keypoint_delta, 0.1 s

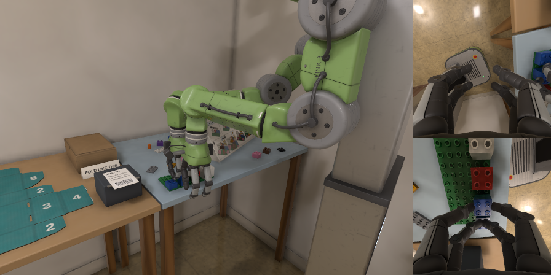R -85 421 778, 0 100 0, 57 0 -82, 26, tips 18 -19 146, 18 22 145, -18 5 146, -18 -5 146. L -20 380 618, 0 100 0, -40 0 92, 36, tips 19 26 147, 18 -26 146, -18 -26 146, -18 26 147. Base. Camera 467, 1 34 94, 100 -3 0

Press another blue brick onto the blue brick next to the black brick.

R500500501497500503502499495t500499500i500501500m500501500r500499500 L500500500497500505501500496t500500500i500500500m500500501r500500500 B500500500
